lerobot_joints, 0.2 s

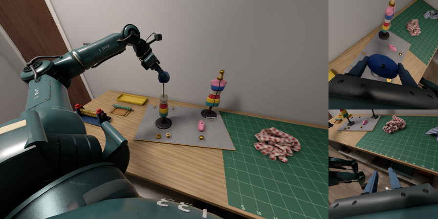R joints 39 104 -58 77 -23 77 81, 356 -541 204, 39 66 -64, 86 -50 0, 29. L joints 136 81 -116 95 -68 72 -20, 490 412 336, 52 -35 -78, -56 -83 0, 79. Torso joints 404. Base. Head 42 37. Camera 94 58 526, 60 53 -60, 66 -75 0
{"right_j1.pos": 39.0, "right_j2.pos": 103.8, "right_j3.pos": -58.1, "right_j4.pos": 76.8, "right_j5.pos": -23.5, "right_j6.pos": 77.0, "right_j7.pos": 81.2, "right_grip.pos": 26, "left_j1.pos": 135.9, "left_j2.pos": 81.2, "left_j3.pos": -116.2, "left_j4.pos": 95.0, "left_j5.pos": -68.3, "left_j6.pos": 71.9, "left_j7.pos": -20.1, "left_grip.pos": 72, "t1.pos": 404.0, "forward.pos": 0.0, "left.pos": 0.0, "turn_left.pos": 0.0, "pan.pos": 41.6, "tilt.pos": 37.1}

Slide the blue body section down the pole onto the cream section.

{"right_j1.pos": 39.0, "right_j2.pos": 103.8, "right_j3.pos": -58.1, "right_j4.pos": 76.8, "right_j5.pos": -23.5, "right_j6.pos": 77.0, "right_j7.pos": 81.2, "right_grip.pos": 26, "left_j1.pos": 135.0, "left_j2.pos": 81.8, "left_j3.pos": -116.5, "left_j4.pos": 95.7, "left_j5.pos": -68.7, "left_j6.pos": 70.8, "left_j7.pos": -20.4, "left_grip.pos": 68, "t1.pos": 404.1, "forward.pos": 0.0, "left.pos": 0.1, "turn_left.pos": 0.0, "pan.pos": 41.6, "tilt.pos": 37.1}
